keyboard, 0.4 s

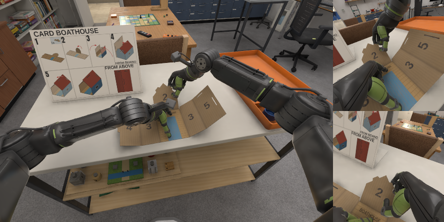R 19 427 510, -38 89 -24, -27 14 95, 20, tips 17 22 107, 17 71 108, 6 44 75, -10 40 66, -22 39 59. L 11 469 380, 43 90 -2, -6 1 -100, 68, tips 16 12 123, 16 -100 126, 6 -43 74, -10 -40 65, -21 -39 59. Base. Head -2 46. Camera 481, 0 73 69, 100 0 0

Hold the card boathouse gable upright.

R> d3 r17 s19 i3 e1 j1 x7 thumb 0 5 0 index 1 -5 0 little 0 0 1 L> x3
